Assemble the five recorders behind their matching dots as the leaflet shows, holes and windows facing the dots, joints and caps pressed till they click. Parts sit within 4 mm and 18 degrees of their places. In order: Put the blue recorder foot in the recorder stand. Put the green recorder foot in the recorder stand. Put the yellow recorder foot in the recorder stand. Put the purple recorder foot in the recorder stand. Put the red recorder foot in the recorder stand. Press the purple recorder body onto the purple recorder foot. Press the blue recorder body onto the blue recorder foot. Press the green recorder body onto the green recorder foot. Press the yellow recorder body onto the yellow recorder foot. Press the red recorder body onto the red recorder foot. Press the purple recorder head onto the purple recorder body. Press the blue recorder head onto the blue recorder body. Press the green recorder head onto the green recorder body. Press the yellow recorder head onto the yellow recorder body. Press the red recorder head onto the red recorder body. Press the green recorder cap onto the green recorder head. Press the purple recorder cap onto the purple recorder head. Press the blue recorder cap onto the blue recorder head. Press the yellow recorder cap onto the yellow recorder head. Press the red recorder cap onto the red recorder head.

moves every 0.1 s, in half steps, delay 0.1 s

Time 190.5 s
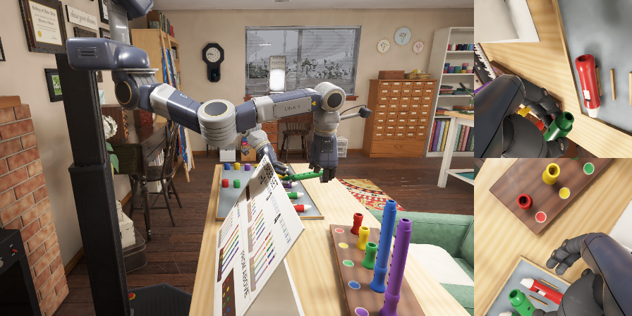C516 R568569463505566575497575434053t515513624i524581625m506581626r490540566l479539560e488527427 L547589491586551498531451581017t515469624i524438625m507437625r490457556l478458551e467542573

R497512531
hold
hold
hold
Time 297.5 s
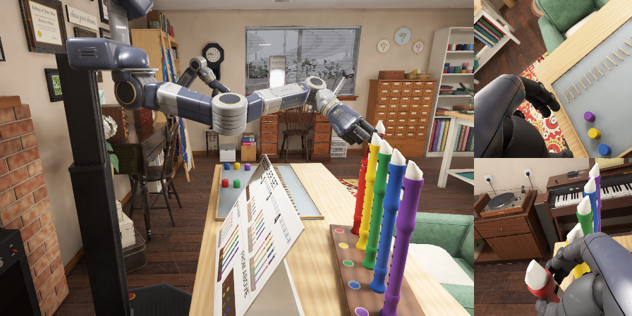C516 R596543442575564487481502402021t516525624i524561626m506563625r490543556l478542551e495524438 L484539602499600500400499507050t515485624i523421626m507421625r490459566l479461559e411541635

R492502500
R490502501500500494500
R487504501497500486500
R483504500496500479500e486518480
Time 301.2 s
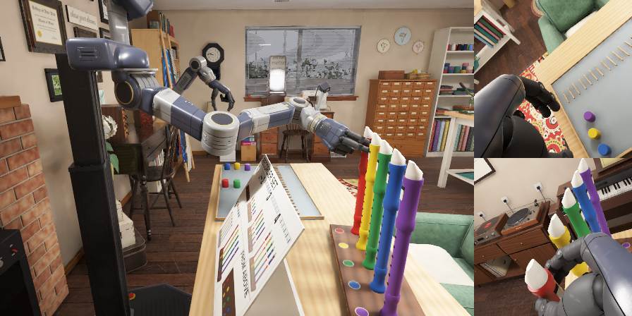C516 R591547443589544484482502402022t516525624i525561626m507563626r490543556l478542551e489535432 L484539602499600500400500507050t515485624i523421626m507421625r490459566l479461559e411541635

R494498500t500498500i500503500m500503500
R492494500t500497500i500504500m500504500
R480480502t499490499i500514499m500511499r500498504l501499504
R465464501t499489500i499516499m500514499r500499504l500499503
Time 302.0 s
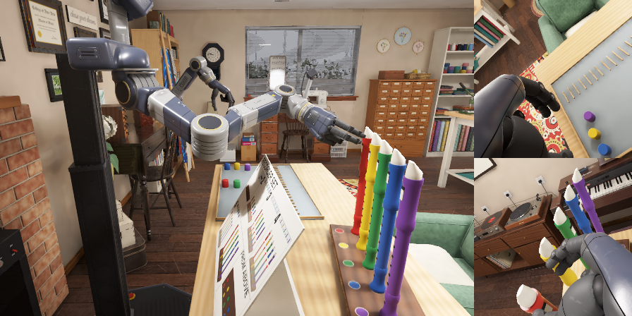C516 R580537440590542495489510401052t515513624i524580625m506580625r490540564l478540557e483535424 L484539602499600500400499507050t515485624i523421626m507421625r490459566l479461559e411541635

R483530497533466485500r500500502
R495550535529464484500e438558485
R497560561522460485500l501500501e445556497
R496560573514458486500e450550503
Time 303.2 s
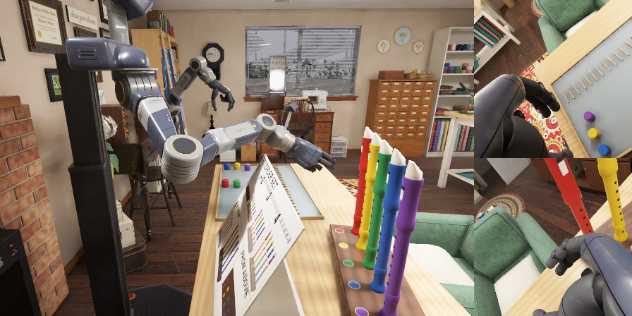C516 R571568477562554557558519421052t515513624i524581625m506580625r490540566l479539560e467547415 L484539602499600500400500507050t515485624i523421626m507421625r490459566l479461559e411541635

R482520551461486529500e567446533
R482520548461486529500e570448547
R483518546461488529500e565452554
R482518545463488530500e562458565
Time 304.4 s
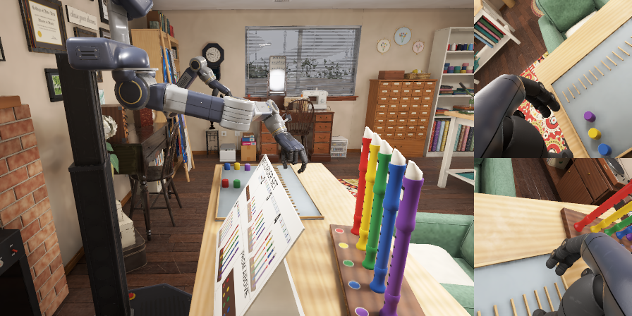C516 R553586511500600500572500430052t515513624i524581625m506580625r490540566l479539560e500526456 L484539602499600500400499507050t515485624i523421626m507421625r490459566l479461559e411541635

R416538577e496526562
R412536573e492528561
R408532569e489528563
R404530564e485528562
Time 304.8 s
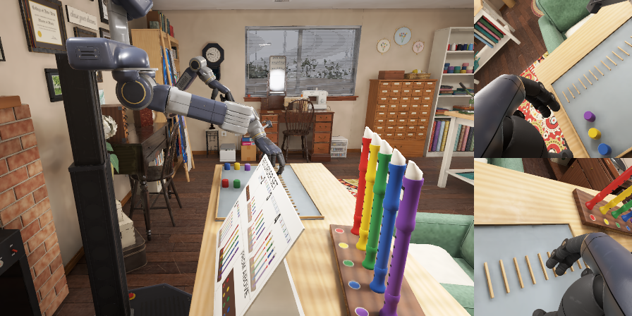C516 R534594528501600500572499430052t515513624i524581625m506580625r490540566l479539560e499531470 L484539602500600500400500507050t515485624i523421626m507421625r490459566l479461559e411541635

R400528560e482528559
R396526553e479528556
R404524542
R416520531
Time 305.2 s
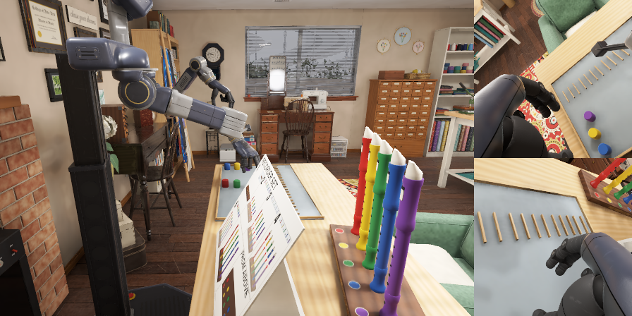C516 R512600542501600500572499430052t515513624i524581625m506580625r490540566l479539560e496537483 L484539602500600500400500507050t515485624i523421626m507421625r490459566l479461559e411541635

R437522519
R460522510
R483512502
R494502497
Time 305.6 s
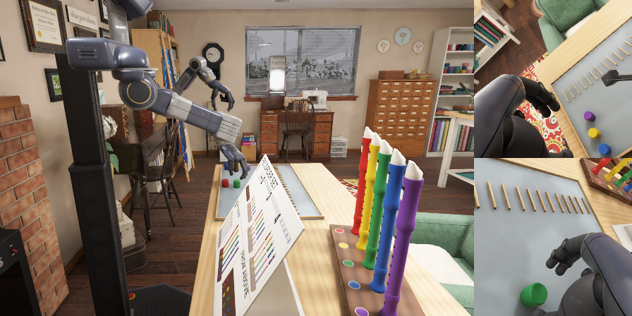C516 R501605546500600500572500431052t515513624i524581625m506580625r490540566l479539560e491542490 L484539602500600500400500507050t515485624i523421626m507421625r490459566l479461559e411541635

hold
hold
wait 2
R501500499
R503500497
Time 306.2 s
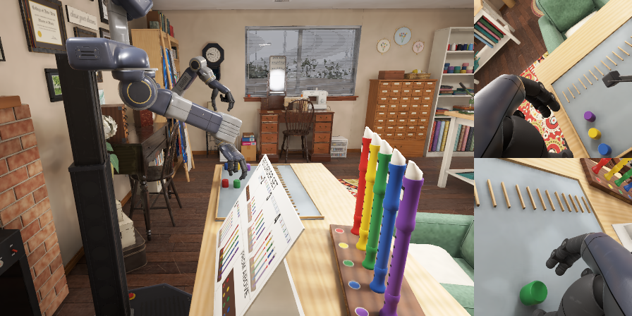C516 R500605546500600500572500430052t515513624i524581625m506580625r490540566l479539560e491542490 L484539602500600500400500507050t515485624i523421626m507421625r490459566l479461559e411541635

hold
hold
hold
R497512497t500505500i500495500m500495500
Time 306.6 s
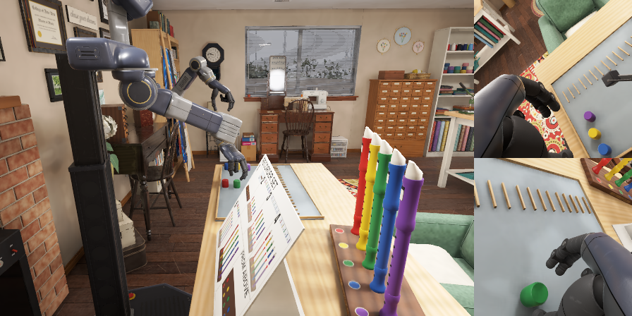C516 R501605546500600500572500430052t515513624i524581625m506580625r490540566l479539560e491542489 L484539602500600500400500507050t515485624i523421626m507421625r490459566l479461559e411541635

R497526497
R497532497t500505500i500495500m500495500e494508506
R497530497t500504500i500495500m500495500
R499524499t500504500i500495500m500495500
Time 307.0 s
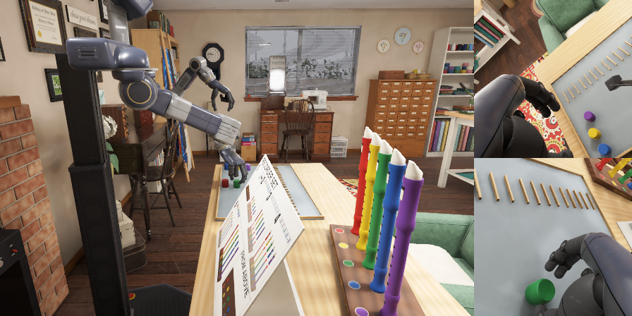C516 R501611546500600500572500430041t515518624i524575625m506574625r490540566l479539560e490544490 L484539602500600500400500507050t515485624i523421626m507421625r490459566l479461559e411541635

R499514499i500496500m500495500
R499506499t500503500i500496500m500495500
R499504496t500503500i500496500m500495500
R499502496t500504500i500496500m500495500
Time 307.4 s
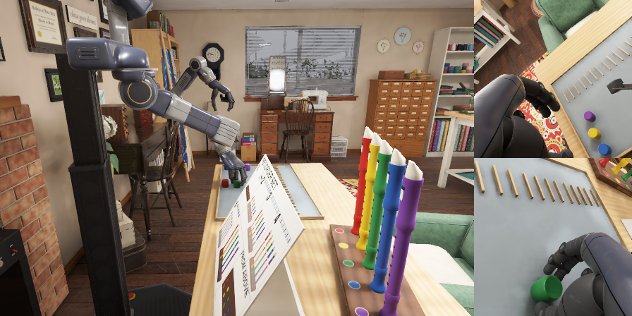C516 R501614546500600500572500431031t515522624i524569625m506568625r490540566l479539560e489545490 L484539602500600500400500507050t515485624i523421626m507421625r490459566l479461559e411541635

Rt500504500i500496500m500495500
Rt500504500i500496500m500495500
R499498499t500499500i499495500m500500499
R499496499t500505499i499499500m500497499
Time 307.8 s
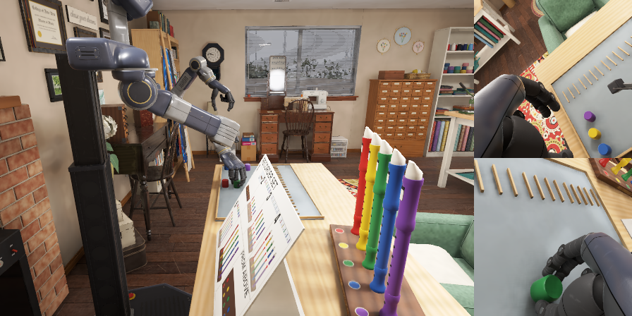C516 R501614546500600500572500430026t515524625i524565625m506564626r490540566l479539560e489546490 L484539602500600500400500507050t515485624i523421626m507421625r490459566l479461559e411541635

R499496499t501515496i499496498m500493497r500500497l500501498
R499492499t501519495i499495498m500492497l501500497
R499486499t501517496i499493498r500500497l501500497
R499472496i499492498m499491497r500500497l501500497
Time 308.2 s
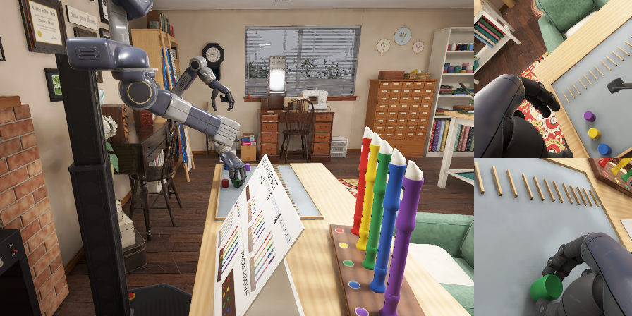C516 R501613546500600500572500430023t515526624i524565625m506563625r490540564l479539557e489545490 L484539602500600500400500507050t515485624i523421626m507421625r490459566l479461559e411541635

R499460496r500500497
R499450499r500500497l500500498e513476499
R499446499r500500497l500500498e513472502
R500452497
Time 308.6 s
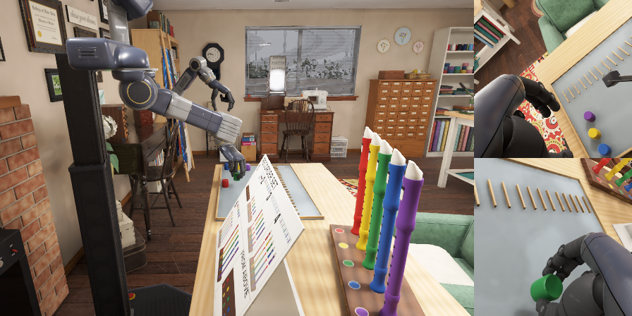C516 R501604546500600500572500431023t516526624i524565625m506563626r490540560l479539554e491542489 L484539602500600500400500507050t515485624i523421626m507421625r490459566l479461559e411541635

R500466497r500501498l500501498
R499482496
R497494497
Rr500501499l500501499
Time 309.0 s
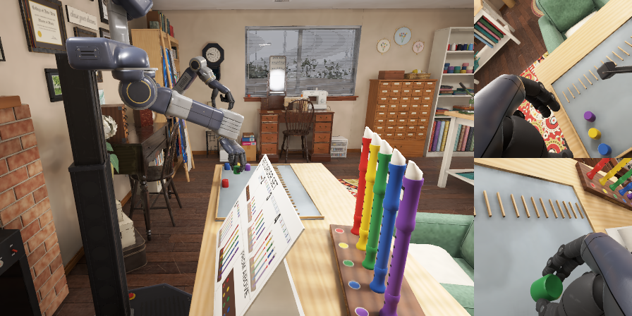C516 R501598546500600500572500430023t515526624i524565625m505563626r490540558l479540552e493539489 L484539602500600500400500507050t515485624i523421626m507421625r490459566l479461559e411541635

hold
R500502500501500501500
R511514509503496506500t500515496r499501499l500501499
R522522515507490510500
R532490511512482513500
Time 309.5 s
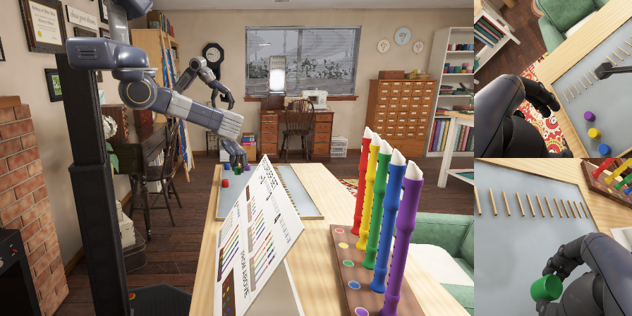C516 R503600547497600501573503432023t515526624i524565625m505563626r490542557l478542551e493539489 L484539602500600500400500507050t515485624i523421626m507421625r490459566l479461559e411541635

R540444501515474516500t501518495i498491497m500491496r500502499e528466451
R534410487517466514500t501519495e533456433
R523394475518462510500e528456423
R516390468515460505500e523452420
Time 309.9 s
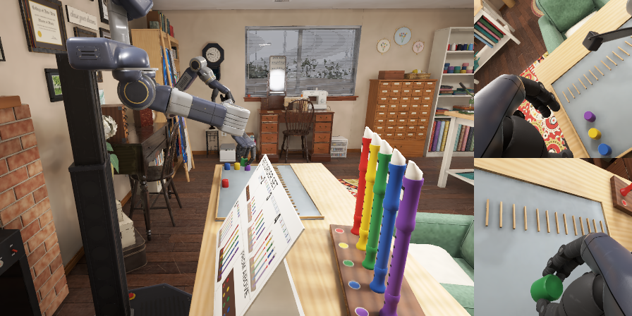C516 R510587547485598511585518451023t515526624i523565625m505563625r490543556l478542551e497534479 L484539602499600500400500507050t515485624i523421626m507421625r490459566l479461559e411541635

R513390465513458499500t501521494i499490497m500490496e516452424
R509392463509456495500t501522493m500489495e510452429
R506396461506456492500e504452435
R507398458502458487500e500448442
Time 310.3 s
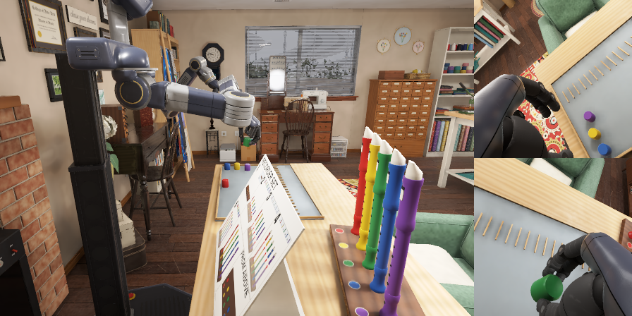C516 R512563540483598514597519483022t515526624i524564625m506563625r490543556l478542550e501523462 L484539602500600500400500507050t515485624i523421626m507421625r490459566l479461559e411541635

R507400455496458484500e497448442
R507406452490458481500e494446445
R507412449489460480500
R508426445489468483500
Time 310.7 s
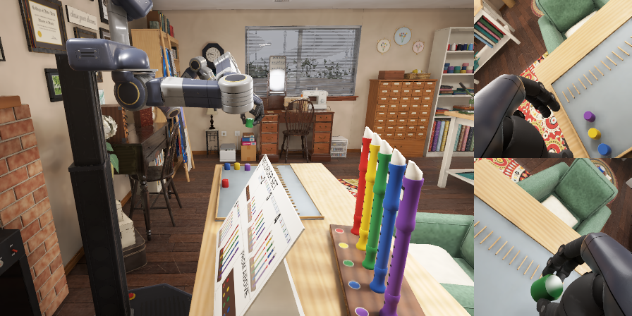C516 R515541530493600505599507514022t515526624i524565625m506563625r490543556l478542550e500511449 L484539602499600500400499507050t515485624i523421626m507421625r490459566l479461559e411541635

R510444441492478489500
R512470447494490494500
R512492458499498499500
R505502476e491506476
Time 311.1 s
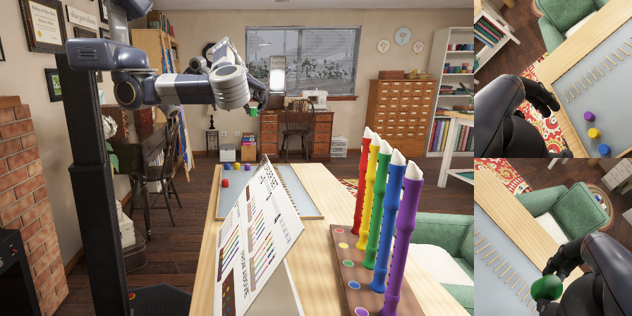C516 R518531518500600499596500527022t515526624i524565625m506563625r490543556l478542550e496506438 L484539602500600500400500507050t515485624i523421626m507421625r490459566l479461559e411541635

Re496498490
hold
hold
hold
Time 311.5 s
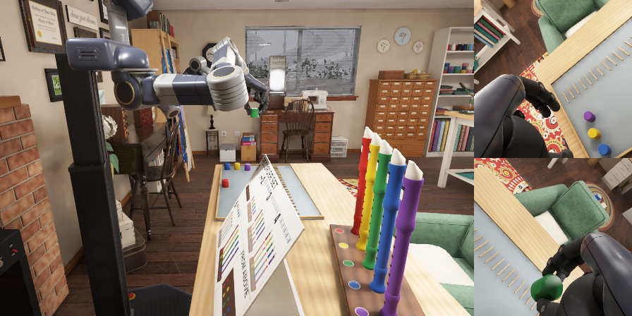C516 R518532516500600500596501527022t515526624i524565625m506563625r490543556l478542550e495507435 L484539602500600500400500507050t515485624i523421626m507421625r490459566l479461559e411541635

hold
B499499503
B498496513
B496492528
R497498497 B494488542
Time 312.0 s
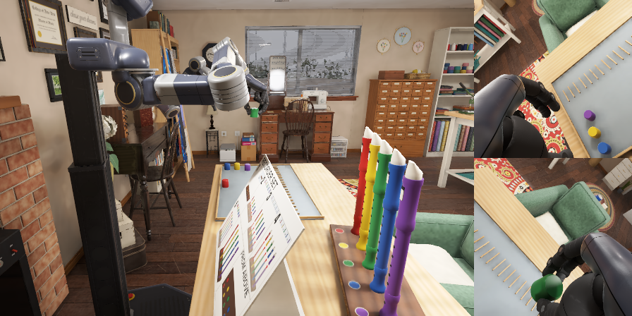C516 R518532518499600500596501528022t515526624i524565625m506563625r490543556l478542550e496507436 L482539603499600500400499505050t515485624i523421626m507421625r490459566l479461559e409541635

B492485553
B491482562
B490480568
B490479571
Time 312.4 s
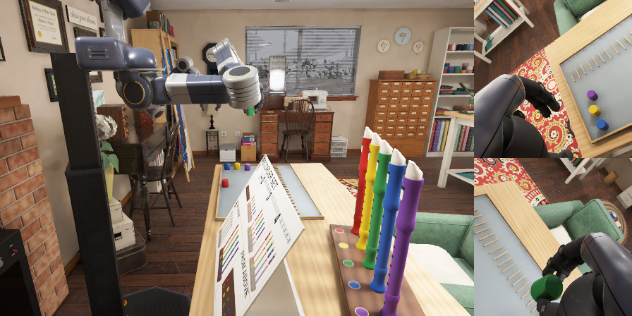C516 R514532530500600499590501543022t515526624i524565625m506563625r490543556l478542550e505507445 L466539608500600500401500490050t515485624i523421626m507421625r490459566l479461559e388541629

B490479571
B490480568
B491482562
B492485553
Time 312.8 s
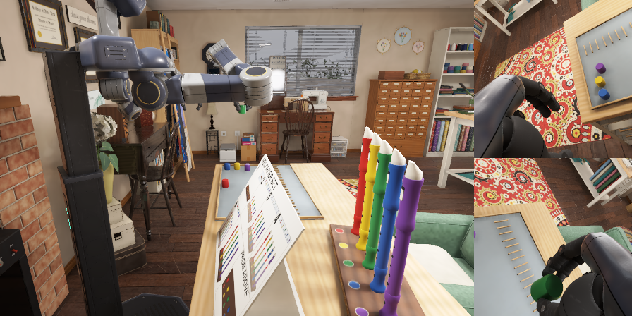C516 R506532545500600499579501561022t515526624i524565625m506563625r490543556l478542550e516507461 L442539611500600500405500469050t515485624i523421626m507421625r490459566l479461559e362541615

B494488542
B496492528
B498496513
hold
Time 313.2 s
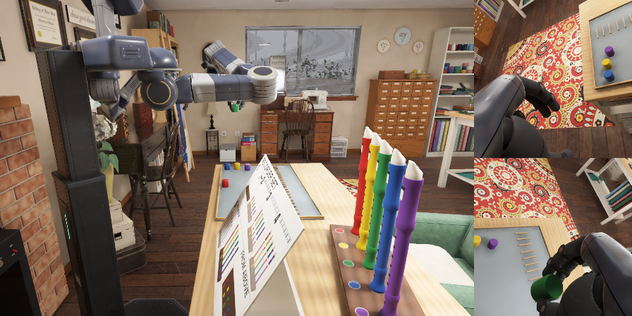C516 R500532553500600499570501571022t515526624i524565625m506563625r490543556l478542550e520507472 L427539610500600500410500456050t515485624i523421626m507421625r490459566l479461559e348541604

hold
hold
hold
hold
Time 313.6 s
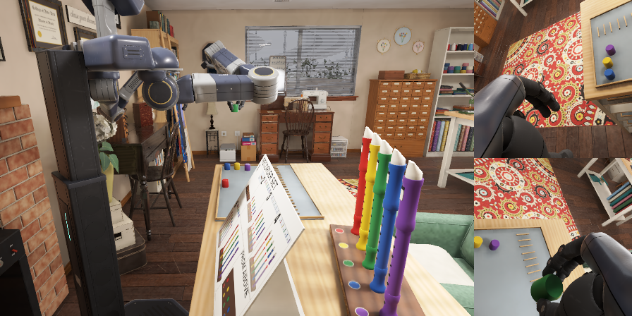C516 R500532554500600499570501572022t515526624i524565625m506563625r490543556l478542550e521507472 L427539611500600500410499456050t515485624i523421626m507421625r490459566l479461559e347541603

hold
hold
Rt502522494i498489497m500489496
hold
hold
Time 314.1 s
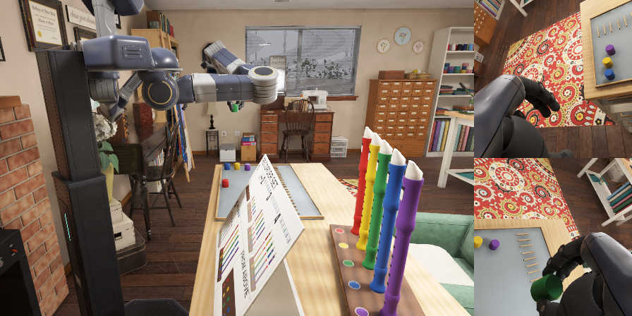C516 R500532554500600499570501572022t515526624i524565625m506563625r490543556l478542550e521507472 L427539611500600500410500456050t515485624i523421626m507421625r490459566l479461559e347541603

R510498485500504500500
R526498469500508500500
R545500449500514500500
R559500432501522499500e500510428
